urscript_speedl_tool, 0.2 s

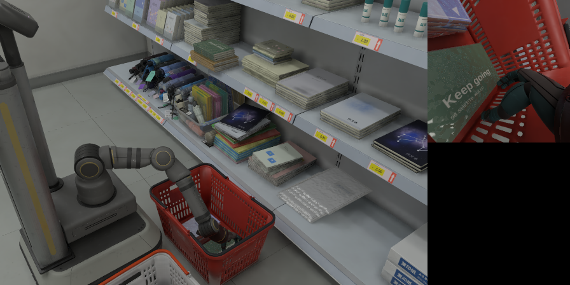R 72 1281 1096, 15 98 -17, 70 2 71, 64, tips 13 2 104, 17 78 105, 3 80 105. Base. Camera 1378, 0 56 83, 100 0 0

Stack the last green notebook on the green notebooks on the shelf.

speedl(in_tool([0.079, 0.017, -0.039, 0.08, -0.05, -1.11]), a=5)
rq_move(104)
set_thumb([0.000, 0.019, 0.001])
set_index([0.000, -0.026, 0.003])
set_middle([0.000, -0.019, 0.000])
set_base([0.000, 0.000, 0.00])
